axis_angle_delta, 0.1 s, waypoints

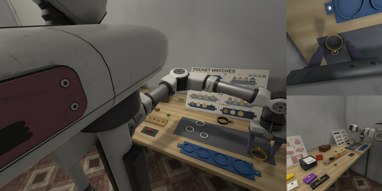R 570 -458 48, 0 0 -100, 0 100 0, 64. Base. Camera 6 -291 548, 73 51 -45, 52 -84 -11

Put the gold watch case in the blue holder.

position: -0.1 0.0 -1.3; rotation: -0.86 -0.28 -0.42 0.2
base: 0.0 0.0 0.0
